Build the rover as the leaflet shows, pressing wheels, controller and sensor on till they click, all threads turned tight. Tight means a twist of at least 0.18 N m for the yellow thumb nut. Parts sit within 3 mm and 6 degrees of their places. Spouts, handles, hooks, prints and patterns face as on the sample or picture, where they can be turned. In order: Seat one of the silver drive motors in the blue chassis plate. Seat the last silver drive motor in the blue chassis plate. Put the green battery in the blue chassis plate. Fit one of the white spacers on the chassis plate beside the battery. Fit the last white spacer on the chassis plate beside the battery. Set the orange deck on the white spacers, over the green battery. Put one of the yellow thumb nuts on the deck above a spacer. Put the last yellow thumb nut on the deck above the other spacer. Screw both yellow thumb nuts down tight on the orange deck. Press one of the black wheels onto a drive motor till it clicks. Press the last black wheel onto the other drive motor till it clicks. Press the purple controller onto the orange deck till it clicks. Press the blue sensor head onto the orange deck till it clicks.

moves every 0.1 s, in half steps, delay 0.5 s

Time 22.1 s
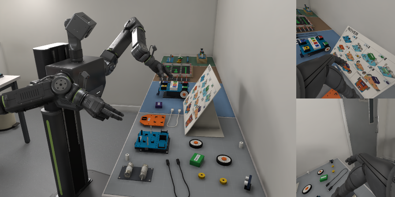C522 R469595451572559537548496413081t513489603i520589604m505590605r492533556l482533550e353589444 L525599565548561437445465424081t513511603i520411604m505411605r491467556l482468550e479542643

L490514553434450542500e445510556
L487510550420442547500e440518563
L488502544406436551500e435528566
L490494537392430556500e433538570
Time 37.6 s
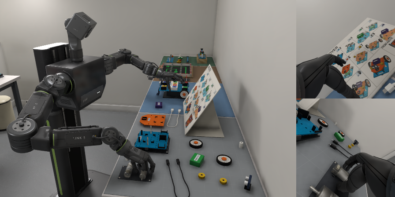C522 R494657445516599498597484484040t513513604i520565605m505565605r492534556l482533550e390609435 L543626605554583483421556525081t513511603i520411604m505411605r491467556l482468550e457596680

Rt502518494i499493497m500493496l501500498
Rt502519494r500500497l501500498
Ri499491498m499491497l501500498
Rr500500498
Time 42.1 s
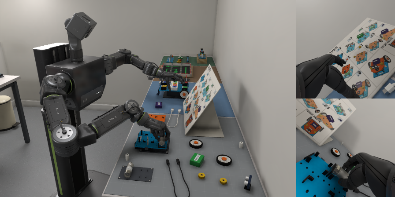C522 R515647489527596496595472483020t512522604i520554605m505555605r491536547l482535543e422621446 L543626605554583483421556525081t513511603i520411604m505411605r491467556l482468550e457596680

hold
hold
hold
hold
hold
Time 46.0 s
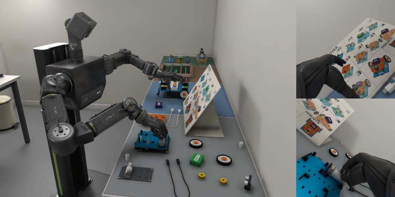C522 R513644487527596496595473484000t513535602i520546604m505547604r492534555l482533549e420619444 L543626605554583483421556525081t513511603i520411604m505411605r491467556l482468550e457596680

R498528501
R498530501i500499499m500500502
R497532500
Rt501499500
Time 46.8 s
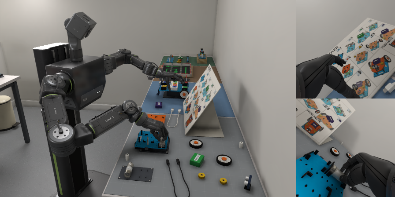C522 R513646487528596495594471484008t512530604i520551606m505550604r492534556l482533550e420621445 L542626605554582483421557524081t513511603i520411604m505411605r491467556l482468550e457596680

Rr500500498l500501498
R499512498
R499484498e506482495
R488460487500500497500
R465444464498500484500
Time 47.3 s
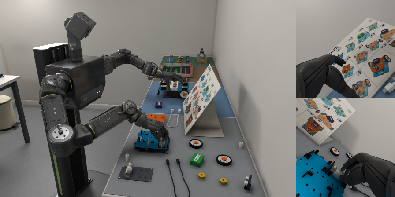C522 R513647487529596495594470484007t513532604i520551606m505552603r492534554l482533549e420622445 L542626605554582483421557524081t513511603i520411604m505411605r491467556l482468550e457596680

R438448441495500474500t500497500i500501500m500501500l501500501
R418470421496500471500t499493502i500504501m500503501r500500502l500500501
R413492410496498478500t499488502i500509501m500509501l500500501
R413504408t499484501i500513500m500514501l500500501
R415510406501500502500t500483500i500515500m500516500r500500501
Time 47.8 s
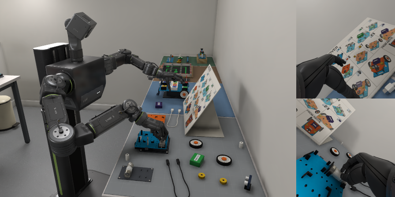C522 R513645487528596495595472484000t513536603i520547605m505550604r492534553l482534547e420620444 L543626605554583483421556525081t513511603i520411604m505411605r491467556l482468550e457596680

R416510408504500515500t500488500m500509500l500500501
R419512408505500526500m500503500
R424510412506500535500m500498500
R434516425506500538500
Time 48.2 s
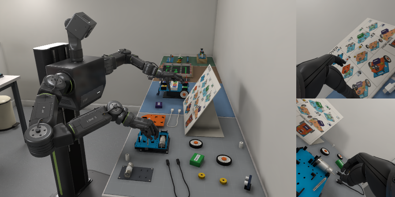C522 R503638477541591493590458485006t513532604i520549605m505552604r492534554l482534548e400615438 L542626605554582483421557525081t513511603i520411604m505411605r491467556l482468550e457596680

R447522440505500534500m500499500l501499501
R464522459504500525500
R480514480502500516500
R492506493500500507500
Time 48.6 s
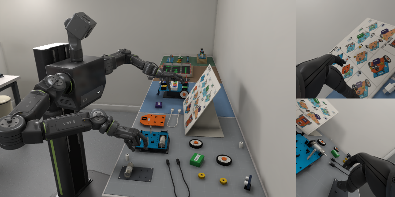C522 R487640459537593494591462485040t512514604i520565605m505567605r492534555l482533549e379604436 L543626605554582483421557525081t513511603i520411604m505411605r491467556l482468550e457596680

hold
hold
R512526509500502500500
R521550514
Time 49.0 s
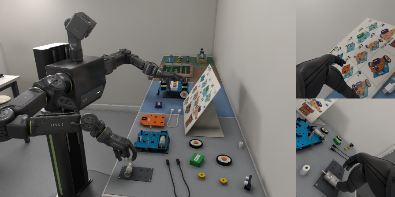C522 R477644447518598497597481484040t512513604i520566605m505566605r492534555l482533550e372599436 L543626605554583483421557525081t513511603i520411604m505411605r491467556l482468550e457596680

R521562514500502500500
R512552509
R502536503
R498524501
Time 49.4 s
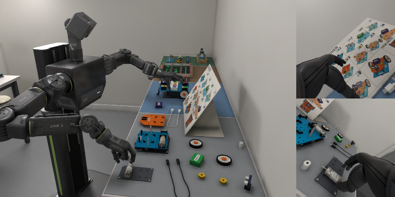C522 R476645446515599498598485484040t512513604i520566605m505566605r492534555l482533550e373599436 L543626605554583483421557525081t513511603i520411604m505411605r491467556l482468550e457596680

hold
hold
hold
Rt500503500i500497500m500498500
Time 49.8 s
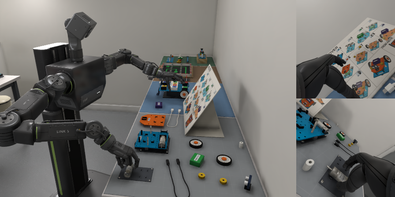C522 R479654448515599498597485483040t512513604i520566605m505566605r492534555l482533550e377603436 L543626605554583483421556525081t513511603i520411604m505411605r491467556l482468550e457596680

Rt500508500i500491500m500492500
Rt500512500i500488500m500488500
Rt500511500i500489500m500488500
Rt501504499i500497499m500498499
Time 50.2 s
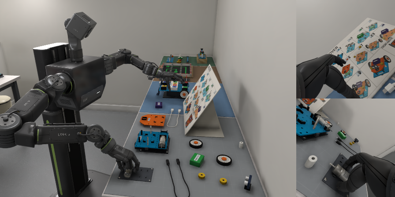C522 R479657448515599498597485483040t512513604i520566605m505566605r492534555l482533550e377604436 L543626605554582483421557525081t513511603i520411604m505411605r491467556l482468550e457596680

Rt501510497i499496498m500498498r500500498l500500498
Rt502517494i499494497m500495497
Ri499493498r500500497l501500498
Rt501516495i499490497m500492497l501500498
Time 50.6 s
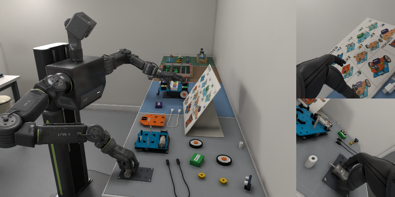C522 R479657448515599497597485483026t512520605i520558606m505558605r492534555l482533550e377604436 L543626605554583483421557525081t513511603i520411604m505411605r491467556l482468550e457596680

Rr500500498
Rr500500498l500500498
Rr500500498l500500498
hold
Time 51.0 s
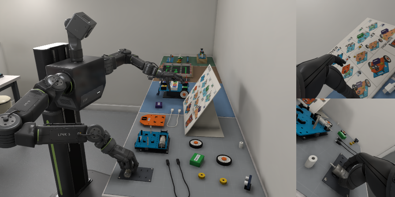C522 R479657448515599497597485483021t513523604i520556605m505556605r492534554l482533549e377604436 L543626605554583483421556525081t513511603i520411604m505411605r491467556l482468550e457596680

Rr500500498l500500498
hold
R498480501
R500450503t502516495r500501499l500501499
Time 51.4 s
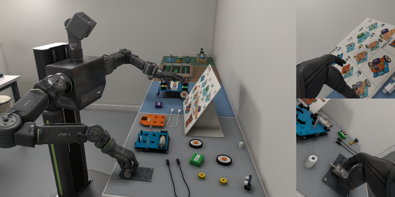C522 R479657448515599497597485483020t512524604i520556605m506556605r492534552l483533547e377604436 L543626605554583483421557525081t513511603i520411604m505411605r491467556l482468550e457596680

R509420518
R524404542e532490493
R542412569499500498500
R558432591r499501499l500501499
R566454605499500496500
R570468613499498496500
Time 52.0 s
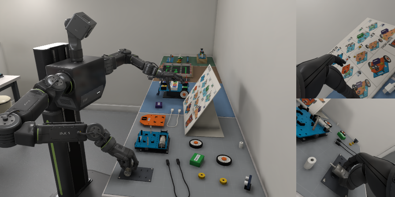C522 R479654448515599497597485483020t512524604i520556605m506556605r492534549l482533544e377604436 L543626605554583483421556525081t513511603i520411604m505411605r491467556l482468550e457596680

R571478614498498494500
R572482616498498494500e630522527
R572484616500500493500e628494531
R570484617498500491500e629466538
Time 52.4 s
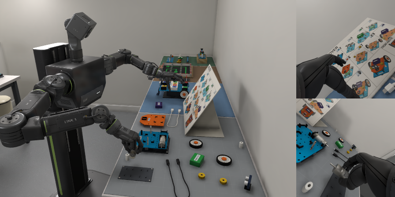C522 R485639458516599497597484483020t512524604i520556605m506556605r492535548l482534543e386604435 L542626605554583483421556525081t513511603i520411604m505411605r491467556l482468550e457596680

R569492616498500491500e624454545
R568504614499498488500e615452554
R558524597499498488500e594466552
R542546569e565494544
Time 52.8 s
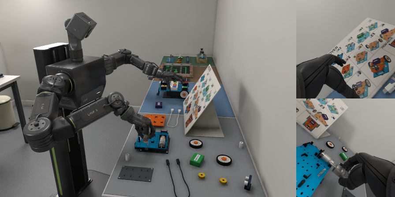C522 R496635475518598496597482484020t512524604i520556605m506556605r491535547l482535543e408610437 L543626605554583483421556525081t513511603i520411604m505411605r491467556l482468550e457596680

R522552539500500493500
hold
hold
R497502500
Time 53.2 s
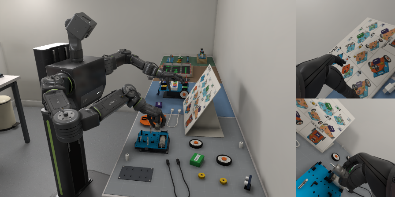C522 R511634498523597495596477484020t512524604i520556605m506556605r491535547l482535543e430604445 L543626605554583483421556524081t513511603i520411604m505411605r491467556l482468550e457596680

R497500500
hold
hold
R496506498
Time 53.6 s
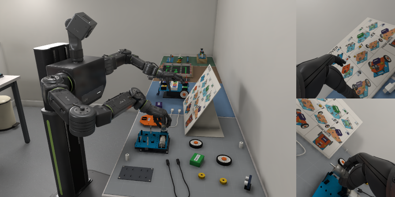C522 R517641507527596495595473485020t512524604i520556605m506556605r491535547l482535543e438604451 L543626605554583483421556525081t513511603i520411604m505411605r491467556l482468550e457596680

R496514498501498502500
R496520498
R496520498
R498518497500500500500
R498516497
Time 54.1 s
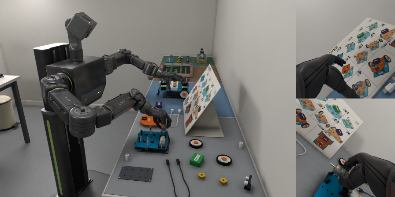C522 R517642507527596495595472485020t512523604i520556605m506556605r491535547l482535543e438605451 L543626605554583483421556524081t513511603i520411604m505411605r491467556l482468550e457596680

R497510492
R496504488
R495502486
R496500491
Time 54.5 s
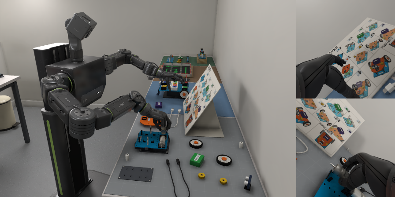C522 R517645507527596496595473485020t512523604i520556605m506556605r491535547l482535543e437606451 L543626605554583483421556525081t513511603i520411604m505411605r491467556l482468550e457596680

R495502494
R496504495
R498506497
R499506498
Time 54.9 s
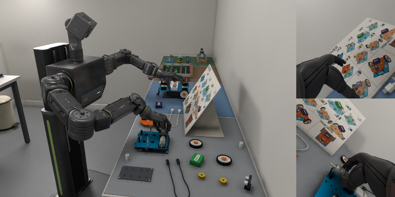C522 R517647506527596495595473485020t512523604i520556605m506556605r491535547l482535543e437607450 L543626605554583483421556525081t513511603i520411604m505411605r491467556l482468550e457596680

hold
R497502500
hold
hold
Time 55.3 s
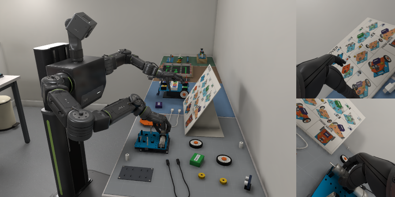C522 R517647505527596495595473485020t513523604i520556605m506556605r491535547l482535543e436608450 L543626605554583483421556524081t513511603i520411604m505411605r491467556l482468550e457596680

Rt501508498i499495499m499496499
Rt500499500i500499500m500499500
Ri500501500m500501500
Rt500498500i500501500m500501500
Rt500498500i500502500m500502500
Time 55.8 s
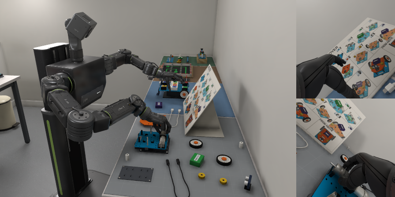C522 R517648505527596495595473485021t514523604i520556605m505556605r491535547l482535543e436608450 L543626605554583483421557525081t513511603i520411604m505411605r491467556l482468550e457596680

Rt500497500i500502500m500503500
Rt500497500i500503500m500503500
Rt500497500r500500501l500500501
Rr500499503l500499503 L497498500
Rt499498500i500501500m500501500l501498505
R496488505r500499506
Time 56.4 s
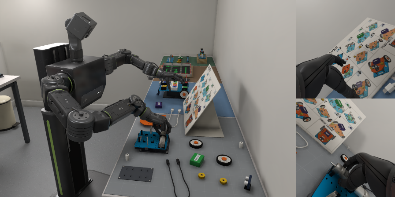C522 R517649505527596495595473485025t514521604i520559605m506559605r491535547l482535543e436608450 L543626605554583483421556525081t513511603i520411604m505411605r491467556l482468550e457596680

R494470515500498500500l500500503
R493464518t500505500i500494500m500495500r500500504l500500503
R494474512t500511500i500488500m500489500
R496488505502498499500i500489500m500488500e503490500
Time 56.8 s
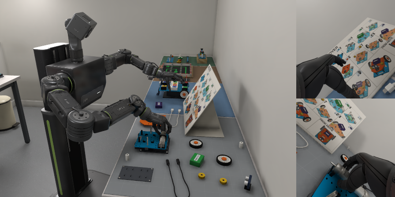C522 R517649505527596495595473485031t513518604i520561605m506561605r491534549l482534545e436608450 L543626605554583483421556525081t513511603i520411604m505411605r491467556l482468550e457596680

Rt500508501i500494500m500495500
R497498500t500502501i500497500m500497500
Rm499500500
Rt500506498i499496499m499495499
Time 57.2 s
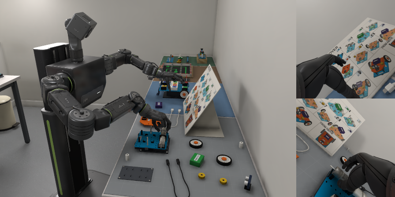C522 R516645507527596495595473486027t513520604i520558605m506559605r491534555l482533549e437607450 L543626605554583483421557525081t513511603i520411604m505411605r491467556l482468550e457596680

Rt500502500i499500500m500499500
R497502500i500501500
R497508500
R498512497t500499500
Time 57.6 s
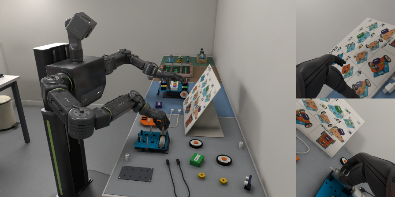C522 R516644507527596496595473487010t513528605i520550606m506550605r491534555l482533550e437606450 L543626605554583483421556525081t513511603i520411604m505411605r491467556l482468550e457596680

R498518497
R498522497
R498524497
R496522495m499496500
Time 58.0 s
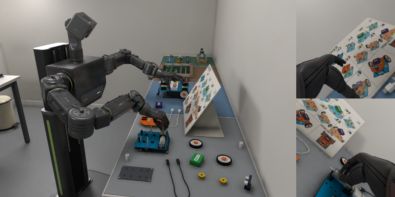C522 R516644508527596496595473487006t513530605i520549605m505549605r491534555l482533550e437605450 L543626605554583483421556525081t513511603i520411604m505411605r491467556l482468550e457596680

R496522495i500499500m499495499
R496528495m499494499
R498530497m500493498
R498530497i499497499m500492497
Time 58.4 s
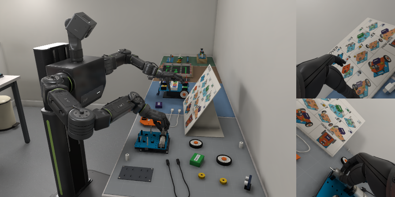C522 R516646508527596496595472487009t513529605i520550605m506553606r491534555l482533550e437607450 L543626605554583483421557524081t513511603i520411604m505411605r491467556l482468550e457596680

R496528498i499496499m500491497
Rt499502500i499495499m499490497
Rt499502499m499489496
Ri499493498m499488495
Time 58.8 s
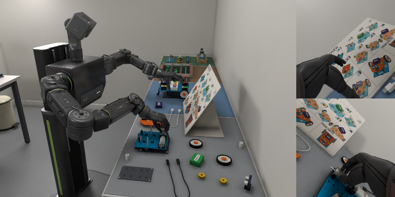C522 R516647507528596496595471487012t513529605i521552606m505554607r491534555l482533550e436608450 L542626605554582483421557524081t513511603i520411604m505411605r491467556l482468550e457596680

Rt500504499m500487495
R496520498t501505499i499494499m500491497
R496494498t501510497i499494498m500492497r500500499l500500499
R498466494500502503500m500493497r500500498e503476498
R516450471500508493500t501508498l501501498e494474489
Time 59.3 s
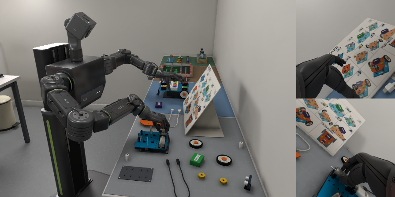C522 R516647507529596496595471486014t512527605i520553606m505554607r491534555l482533550e436609450 L542626605554582483421557524081t513511603i520411604m505411605r491467556l482468550e457596680

R534442442501514482500t500503499i500498500m500498499e486476485
R550460417503520478500t500495501i500503501m500503501r500500501l500500501e481492484
R561482402506522481500t499490502i501507501m500507502r500500502e484500489
R568500394507524490500t500485502i500512501m500511501
R570506393508524501500t500483501i500515500m500515500
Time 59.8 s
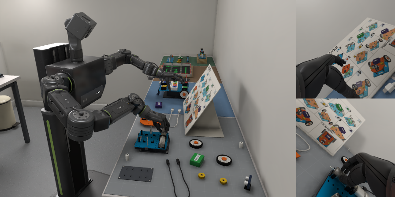C522 R516646507528596496595472486006t513531603i520549605m505550605r491534554l482533549e436607450 L543626605554583483421556525081t513511603i520411604m505411605r491467556l482468550e457596680

R569508396512522513500t500482500i500517500m500517500
R567508400518520524500t500483500i500516500m500516500
R562508409522520529500
R556508418523518530500
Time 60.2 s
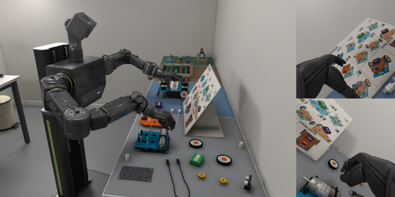C522 R524639495537593495590463476007t513531603i520550605m505551605r491534555l482533549e434605448 L542626605554582483421557524081t513511603i520411604m505411605r491467556l482468550e457596680

R545516434522516529500
R535522446518512524500e548490541
R520518467511508514500
R508510484505504506500
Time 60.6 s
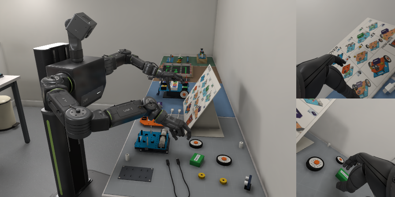C522 R536640477531595497588470462048t513510605i520570605m505570605r491534555l482533550e436604449 L543626605554583483421557524081t513511603i520411604m505411605r491467556l482468550e457596680

hold
hold
hold
R511526502
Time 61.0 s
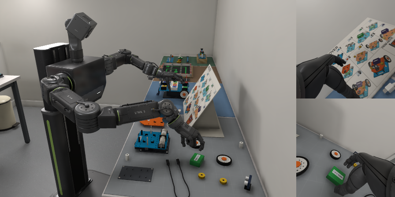C522 R545643465514599508587492451059t513504605i520575605m505575605r491534555l482533550e444602455 L543626605554583483421556524081t513511603i520411604m505411605r491467556l482468550e457596680

R522550503
R521560504
R511550502
R501536502500502497500
